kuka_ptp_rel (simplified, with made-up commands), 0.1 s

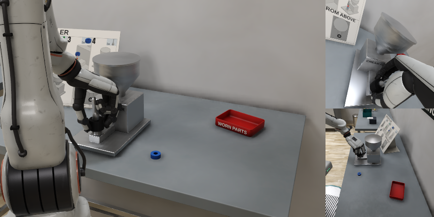R joints -52 -3 131 -63 53 83, 423 287 78, 0 -1 -100, 98 -19 0, 36, tips 22 35 177, 34 94 178, 9 92 177, -14 57 90, -30 56 81. Torso joints 465. Base. Camera -225 -498 566, 71 58 -40, 64 -77 1

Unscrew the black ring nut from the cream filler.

GRIP(19.8)
SET_thumb({thumb_x 0.4, thumb_y 4.5, thumb_z -1.0})
SET_index({index_x 0.1, index_y -2.0, index_z -0.6})
SET_middle({middle_x 0.0, middle_y -2.5, middle_z -0.7})
SET_ring({ring_x 0.1, ring_y -0.4, ring_z -1.6})
SET_little({little_x 0.4, little_y 0.2, little_z -1.6})
